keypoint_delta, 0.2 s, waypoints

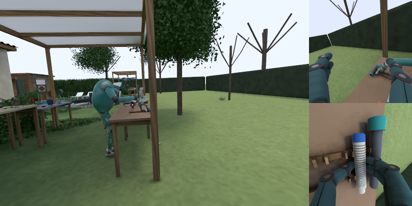R -149 381 2197, 58 81 8, 80 -59 12, 24, tips 0 -21 146, 12 19 147, -12 19 147. L -382 -91 2602, 75 7 -66, -65 25 -71, 126, tips 0 75 145, 12 -74 147, -12 -74 147. Base. Camera 1172, -1 13 99, 100 4 0

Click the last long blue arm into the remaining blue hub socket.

R500500500513491502486511498t500520491i500485494m500485494 L500500500 B500500500
